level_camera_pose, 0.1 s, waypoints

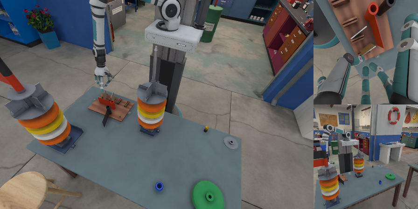R -353 770 877, -2 98 -20, -99 0 13, 18, tips 0 -17 147, 113 -37 129, 10 13 146, -10 14 147, -113 -36 129. Base. Camera 913, 6 74 67, 100 -8 0
R412692469498598480401500513018t500500500i500500500m500500500r500500500l500500500 B500500500

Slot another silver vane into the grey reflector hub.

R412692469498598480401500513019t500499500 B501532500
